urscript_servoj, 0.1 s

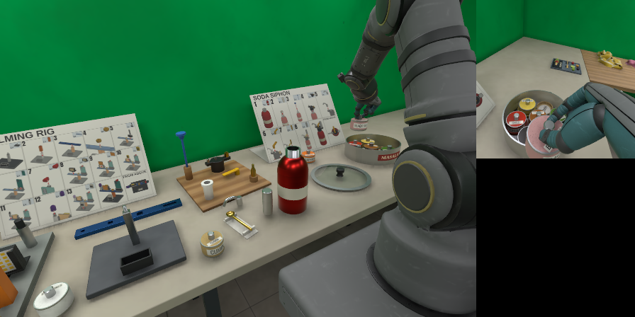R joints 23 25 -15 97 132 -25 -60, 485 -374 194, 52 -14 -84, -25 -97 0, 4, tips 13 27 104, 14 49 105, 6 38 53. Torso joints 509. Base. Camera -58 337 415, 84 -36 -40, -42 -90 -8
servoj([0.3977, 0.4282, -0.2658, 1.6945, 2.2983, -0.4448, -1.0515])
rq_move(242)
set_thumb([0.013, 0.027, 0.104])
set_index([0.014, 0.049, 0.105])
set_middle([0.006, 0.038, 0.053])
set_torso([0.509])
set_base([0.000, 0.000, 0.0000])

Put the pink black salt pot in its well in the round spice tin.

servoj([0.4962, 0.5998, -0.2732, 1.5137, 2.3561, -0.4836, -1.0362])
rq_move(255)
set_thumb([0.015, 0.038, 0.100])
set_index([0.015, 0.039, 0.102])
set_base([0.000, 0.000, -0.0002])
